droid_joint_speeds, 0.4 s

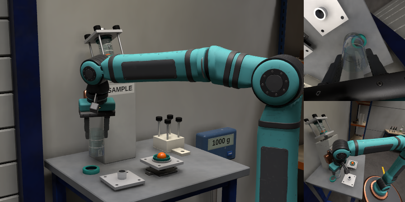R joints -47 -5 100 -9 76 49, 484 403 146, 22 0 -98, 0 100 0, 49. Camera -888 584 529, 95 -25 -19, -26 -97 1

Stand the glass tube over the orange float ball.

[0.29, -0.38, 0.29, 0.05, 0.05, -0.30, 0.64]
